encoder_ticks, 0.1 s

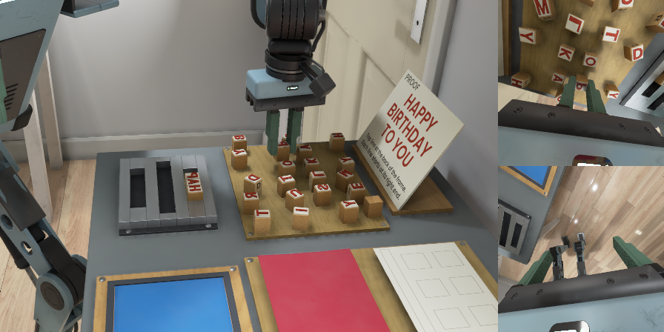R joints 144 49 -86 125 -66 98 -101, 387 -192 194, 0 0 -100, 0 -100 0, 110. L joints 122 50 -92 104 90 -88 19, 516 255 37, -1 0 -100, -58 -81 0, 20. Torso joints 330. Base. Camera 963 -470 493, -50 71 -51, 81 59 4
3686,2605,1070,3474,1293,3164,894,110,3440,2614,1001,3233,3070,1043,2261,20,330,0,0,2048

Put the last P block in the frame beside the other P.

3686,2605,1070,3474,1293,3164,894,110,3461,2612,1018,3235,3092,1013,2265,0,330,0,0,2048
